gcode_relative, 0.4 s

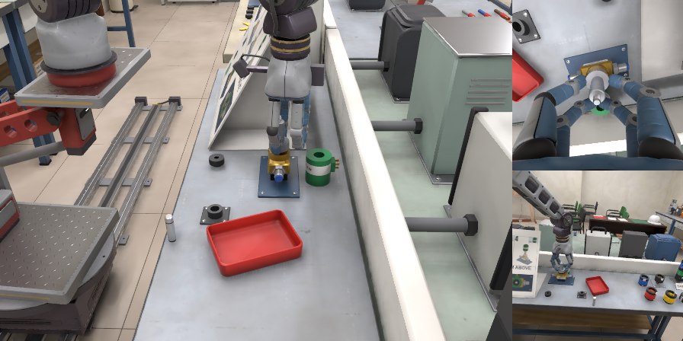R 823 -330 76, 1 -1 -100, 10 99 -1, 29, tips 18 -22 147, 18 23 146, -18 7 142, -18 -8 142. Base. Camera 866 -1019 463, -12 83 -54, 99 13 -2

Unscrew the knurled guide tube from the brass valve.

G91 G1 X-3.4 Y-8.3 Z0.4 A0.4 B-0.3 C-28.8 S33.4
M100 (thumb) 0.0 -5.4 0.8
M100 (index) 0.0 5.6 0.8
M100 (middle) 0.0 4.2 0.0
M100 (ring) 0.0 -4.2 0.0
